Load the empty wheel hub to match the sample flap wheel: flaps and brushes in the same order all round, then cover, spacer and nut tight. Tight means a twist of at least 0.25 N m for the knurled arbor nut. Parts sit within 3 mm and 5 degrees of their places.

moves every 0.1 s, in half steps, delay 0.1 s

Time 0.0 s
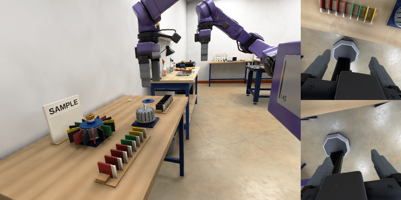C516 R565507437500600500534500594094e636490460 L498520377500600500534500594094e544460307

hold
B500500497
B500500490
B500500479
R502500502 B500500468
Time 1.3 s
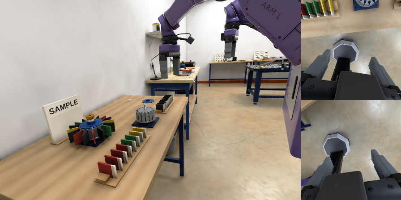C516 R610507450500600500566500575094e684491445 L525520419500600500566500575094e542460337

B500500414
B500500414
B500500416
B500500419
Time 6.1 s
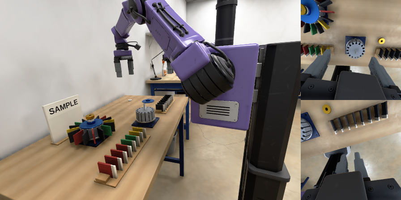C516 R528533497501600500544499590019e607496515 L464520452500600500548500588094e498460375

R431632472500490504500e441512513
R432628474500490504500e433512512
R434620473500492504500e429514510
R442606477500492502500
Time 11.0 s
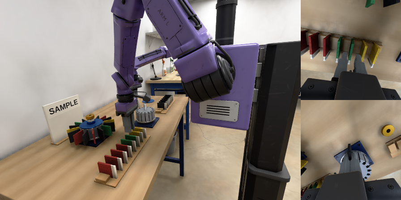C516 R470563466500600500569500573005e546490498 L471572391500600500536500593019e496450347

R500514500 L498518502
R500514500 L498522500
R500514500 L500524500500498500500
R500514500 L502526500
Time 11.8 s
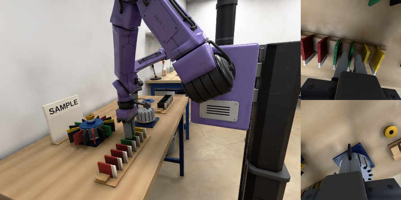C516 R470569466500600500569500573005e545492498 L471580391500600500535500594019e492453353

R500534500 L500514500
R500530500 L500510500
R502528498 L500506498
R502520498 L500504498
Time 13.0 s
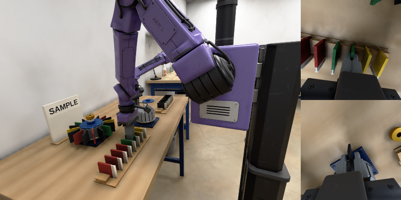C516 R470577466500600500569500573019e543496498 L471583391499600500535500593005e492454355

R502458502 L500440504e522476452
R513448509500496500500 L500416520
R528454518500492500500e532484521 L499412540
R549470538500486500500e553490538 L494424579
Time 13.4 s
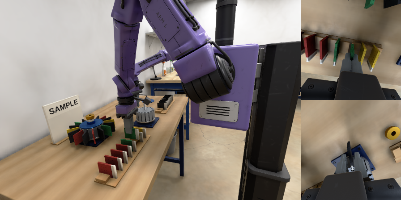C516 R471570466500600500568500573019e545493499 L471572393499600501535500594005e495451349

R569484555500482500500e570498550 L491440613
R582496567500478498500e587502555 L489460639
R590504571500476498500e595510554 L490470649
R592508571500476498500e598518550 L490480651
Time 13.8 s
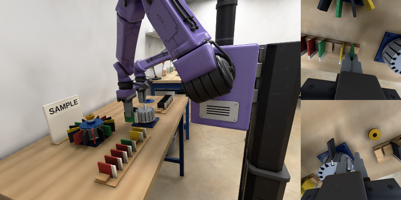C516 R485567477499600500558500582019e561492509 L469561416500600499535501594005e497452358

R594510568500474498500e604522546 L490484651
R594512568500474498500e605526537 L488490649
R590514569500476498500e603530530 L490498645
R579514562500478498500 L491508631
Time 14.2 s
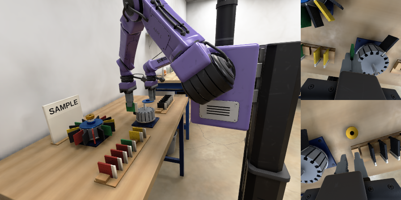C516 R502569489499600500544501590019e580497516 L467559442500600499535501594005e495462375

R568512551502482498500 L493516609e488572573
R547510534502488498500 L494520575e486560549
R530506520502492498500 L494518545e484544527
R513502509 L494512519
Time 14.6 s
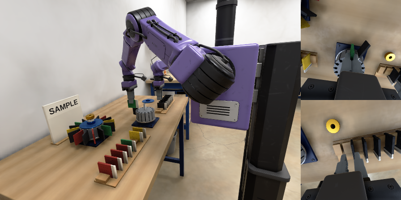C516 R511571497500600500536500593019e591501518 L467562458500600500535500594005e493473385

L497506506
R502500500500500500500
hold
R500500500
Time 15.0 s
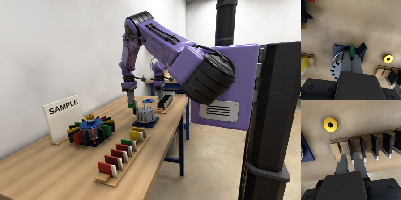C516 R512571497500600500536500593019e592501518 L466563459499600500535500594005e492474386

L500500500
R498504500 L498504500
R500508500 L498506500
R500516500 L500510500
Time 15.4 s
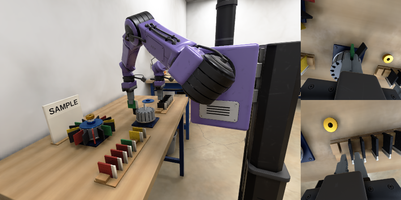C516 R512572497500600500536500593019e592501518 L466563459500600500535500594005e492475386

R500520500 L500512500e490510499
R500524500 L500514500e484514497
R500524500 L500514500500500498500e482514498
R500524498 L500514500e490510501
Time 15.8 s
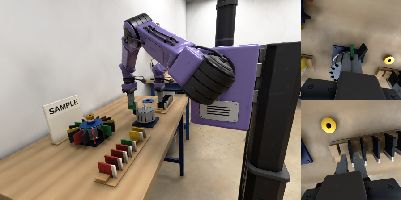C516 R512576497500600500536500593019e591502518 L466566459500600500535500593005e490476386

R500526498 L500516500e494508502
R500524500 L500522500e496512504
R500522500 L500528498
R500518500 L500532500
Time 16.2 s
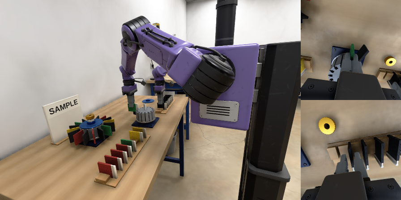C516 R512580497500600500536500593019e590503519 L466569459500600500535500594005e489478386

R500514500 L500534500
R500510500 L500532500
R500508500 L500526498
L500518500
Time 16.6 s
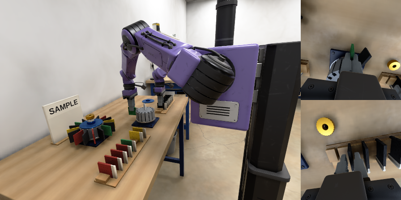C516 R512582497500600500536500593019e590504519 L466574459500600500535500594005e489481388

L502512500
L500506500
R500500500500500500481 L500504498500500500514
hold
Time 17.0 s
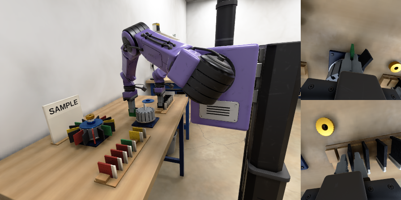C516 R512583497500600500536500593005e590504519 L466577459500600500536500593019e488482388

L500500500
hold
R500498500 L500496500
R502482500 L500478500
R500462496 L500458496
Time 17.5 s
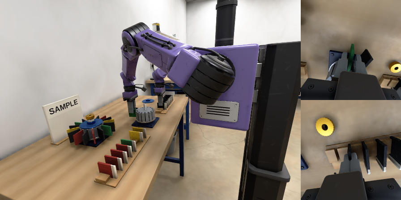C516 R512582497500600500536500593005e590504519 L466576459500600500536500593019e488482388

R487446485500496500500 L502448482
R471440468500492500500 L507456461
R443438445500486500500e435466489 L510470429
R421438422500482500500e406462482 L512484401e496432430
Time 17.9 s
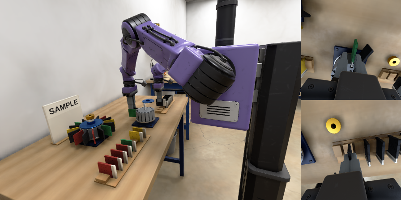C516 R508572493500600500532500595005e586499518 L467568453500600500536500593019e489473383

R404442406500478500500e385460469 L514494380e497432418
R397446396500476500500e378460456 L517502370e499438414
R395454394500476500500e377466446 L519508366e503444413
R395462394500476502500e380476438 L521510366e505450415
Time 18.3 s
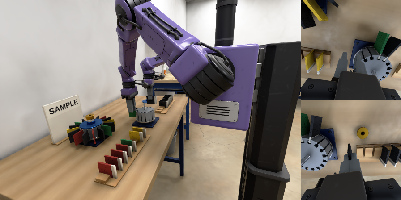C516 R490562476501600501518499598005e564492511 L470568431500600501536499593019e489461368

R395476396498476502500e386490431 L519512368e509458417
R399488400498476502500e392502427 L519514372e511464421
R410504411498478502500e406512428 L516514384e510472431
R423514424500482502500e422518436 L514512403e509480443
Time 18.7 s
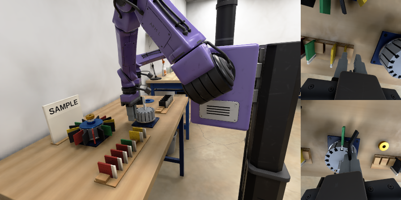C516 R472559458501600500504500600005e544491498 L473570409500600501536499593019e491454353

R448520448500486502500 L510508433e507488461
R467520469 L507506459e506494477
Le503498490
R494506499 L501502494
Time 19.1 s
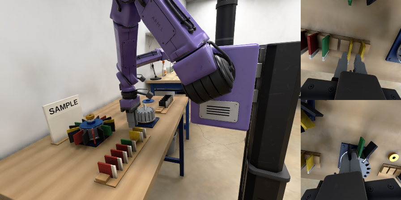C516 R465562450501600500498500600005e537494491 L474571400500600501536499593019e492453348

hold
hold
hold
R500504500 L500502500
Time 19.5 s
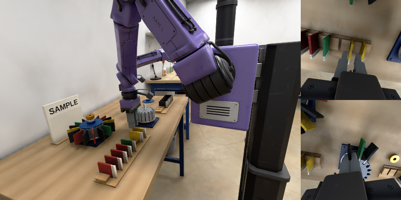C516 R465562451500600500498500600005e537494491 L474571399500600500536500593019e492453348

R500508502500500502500 L500508500
R500512502 L500514500
R500514500 L500520500
R500514500 L500522500
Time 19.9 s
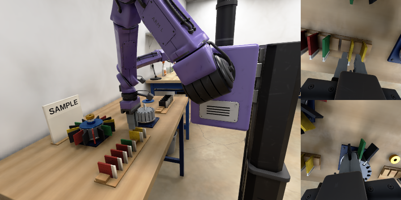C516 R465564451499600500498500600005e537495491 L474573399500600500536500593019e492453348

R500514500 L500524500
R500514500 L500526500
R500516500 L500526500
R500522500 L502524500
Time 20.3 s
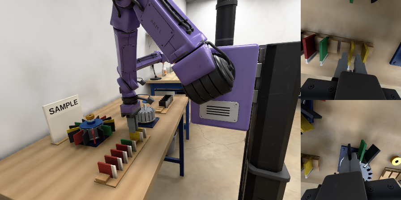C516 R464567451499600500498500600005e536496491 L474578399500600500536500593019e490455353

R500528500 L500522500
R500532500 L500518500
R500534500 L500514500
R500532500 L500510500
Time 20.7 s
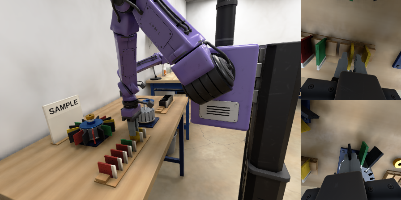C516 R464572451500600500498500600005e536498491 L474581399500600500536500593019e489457355

R500528500e496520502 L500508500
R502518500
R502512500
R500506500
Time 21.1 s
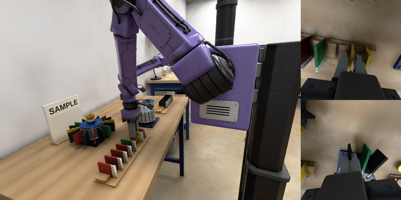C516 R464576451499600500498500600005e535501492 L474583399500600500536500593019e489457356

R500504500500500498514 L500500500500500500481
hold
R500502500
hold
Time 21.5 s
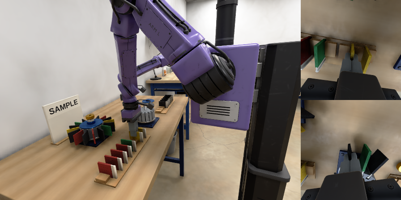C516 R464577451500600500498500600005e535501491 L474583399500600500536500593005e488457356

hold
hold
R500496500 L502496500
R500476500 L502472500
R502456502 L500444502e516478456
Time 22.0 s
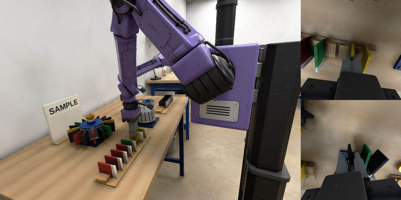C516 R464577451500600500498500600019e535501491 L474582399500600500536500593005e489456355

R515446515500502502500 L497420512500494500500e524472450
R535454533500506500500 L496414524500486500500e527476464
R560470565500514500500 L492422551498474500500e526482496
R584486593500518500500 L488438573498464500500
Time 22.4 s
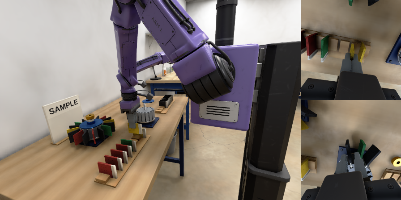C516 R468568454500600500500500600019e541495496 L473569402500600500531500595005e494452349

R602498614500522500500e611492585 L485456590498454500500
R610504621500524498500e625502582 L484468596500452500500
R615510623500526498500e635512573 L484478598502450500500
R615512623500526498500e639518561 L484486596502450500500
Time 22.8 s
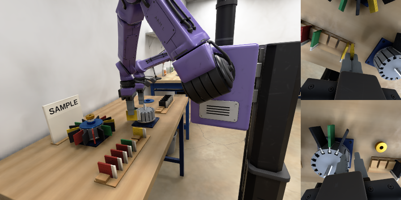C516 R485567474499600500513500599019e563495511 L471561417500600499504501600005e497453360

R612512621500526498500e642524548 L484494594502450502500
R608514617500524498500e639530535 L484500592502452502500
R597514606500522498500e620532520 L485508584502458502500
R584514589500518498500 L486514569502464500500
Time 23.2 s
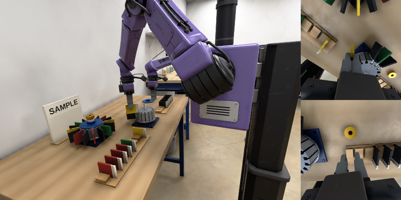C516 R502569492499600500526500596019e582498517 L468560432500600499477501597005e498457370

R557508561500512498500 L490516547500476500500
R535506537502508498500 L492516527500484500500
R517504517 L495510510
L496506502502498502500
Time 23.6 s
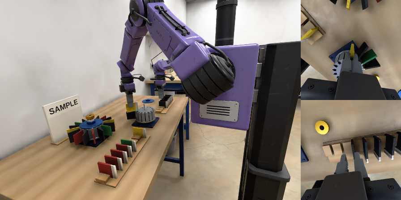C516 R514571505499600499535501594019e597503518 L467562442500600499460501592005e498462379

hold
hold
hold
R500502500 L500502500
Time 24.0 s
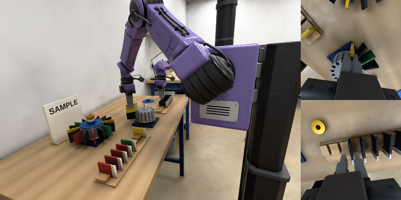C516 R515571506500600500536500593019e597503518 L466563443500600500459500591005e498463379

R498508500 L500506500
R500514500 L500510498
R500518500 L500514498
R500522500 L500514498
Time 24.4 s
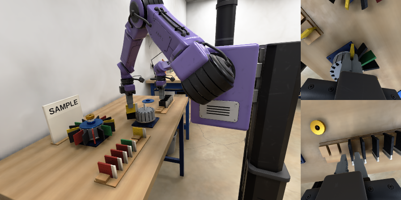C516 R515573506500600500536500593019e597503518 L466564443500600500459500591005e498463380

R500526500 L500514500
R500526498 L500514500
R500526500 L500516500e486510499
R500524500 L500522500e480512498
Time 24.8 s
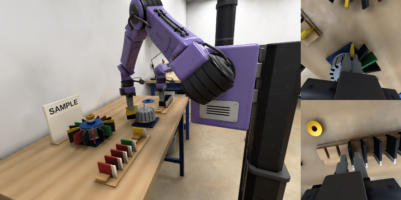C516 R515577506500600500536500593019e596504519 L466567443500600500460500591005e498464381

R500522500 L500528498e478516500
R500518500 L500532500
R500514500 L500534500
R500510500 L500530500
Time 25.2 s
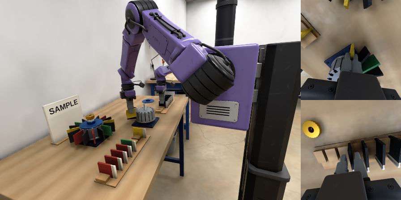C516 R515581506500600500536500593019e595505519 L466572443500600500459500591005e494467381

R500508500 L500526500
L500518500
L500512498
L500506498
